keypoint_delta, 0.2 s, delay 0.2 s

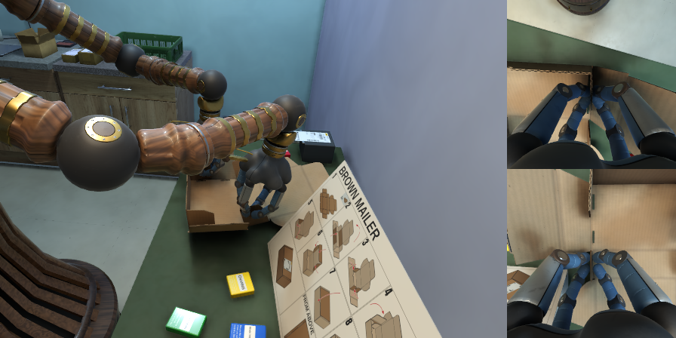R 30 585 689, -24 97 -4, 59 17 79, 15, tips 0 -17 179, 16 0 179, 0 18 179, -17 0 179. L -114 612 900, -8 100 -2, -83 -5 56, 3, tips 0 11 177, 11 -1 177, 0 -11 177, -11 1 177. Base. Camera 1453, 4 55 83, 100 -6 0

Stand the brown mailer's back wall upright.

R500500500509502513491497488t500504499i493500498m500491498r509500498 L499505500505500499498499504t503488493i483506489m492523483r512495493 B500500500
